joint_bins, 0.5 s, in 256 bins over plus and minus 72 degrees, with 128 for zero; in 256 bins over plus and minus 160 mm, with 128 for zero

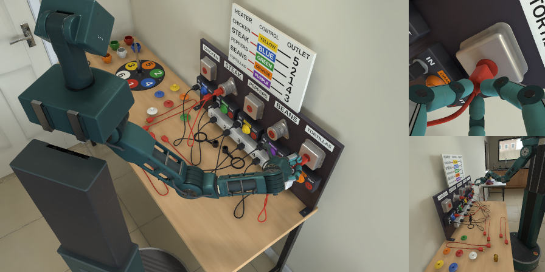R joints 76 36 72 54 -97 10, 395 -539 309, 76 -53 -38, -34 -82 46, 11, tips 0 -14 151, 12 7 151, -12 7 151. Torso joints 805. Base. Camera -464 -472 1308, 64 22 -73, 34 -94 1

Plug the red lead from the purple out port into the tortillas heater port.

128 129 127 128 129 128 0 128 132 126 122 125 125 133 125 125 128 128 128 128
